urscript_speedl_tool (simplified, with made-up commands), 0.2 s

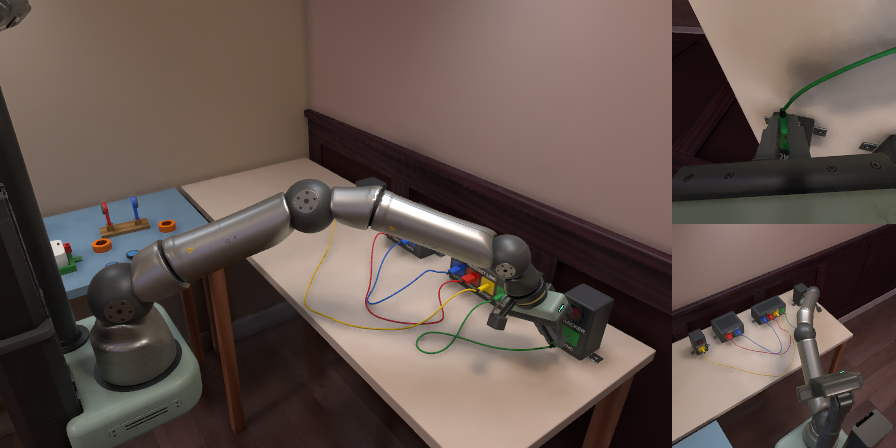R 416 645 746, 54 84 0, -52 33 79, 9. Camera 698, 0 46 89, 100 1 0

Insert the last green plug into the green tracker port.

speedl(in_tool([-0.026, -0.001, 0.014, 0.00, 0.00, 0.00]), a=5)
rq_move(255)
